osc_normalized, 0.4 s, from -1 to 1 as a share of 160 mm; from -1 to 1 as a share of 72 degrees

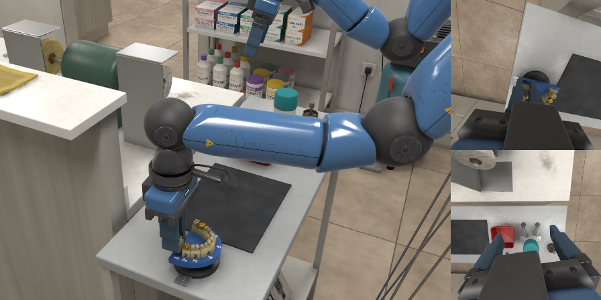R 558 -222 233, 25 0 -97, 0 -100 0, 94. L 578 311 71, 0 0 -100, -10 -99 0, 15. Base. Camera 364 870 632, 19 -82 -54, -97 -25 4

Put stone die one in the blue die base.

[0.000, 0.000, 0.000, 0.000, 0.000, 0.000, -1.00, -0.003, -0.001, -0.008, 0.000, 0.000, 0.000, 0.82, 0.000, 0.000, 0.000]
